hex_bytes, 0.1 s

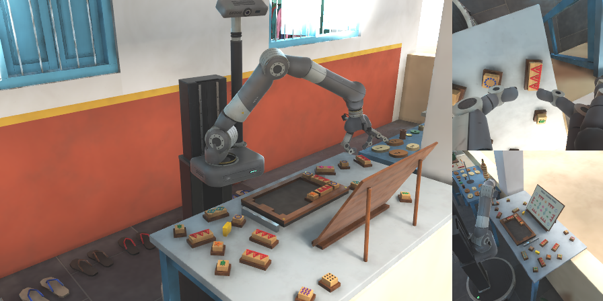R 593 696 1764, 21 98 7, 93 -22 30, 32, tips 0 -29 158, 30 124 157, 0 26 161, -30 125 157. Base. Camera 1652, -1 36 93, 100 2 0

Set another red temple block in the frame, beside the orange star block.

8168458648087F2817C8E800800800800800800800800800800800800800800800
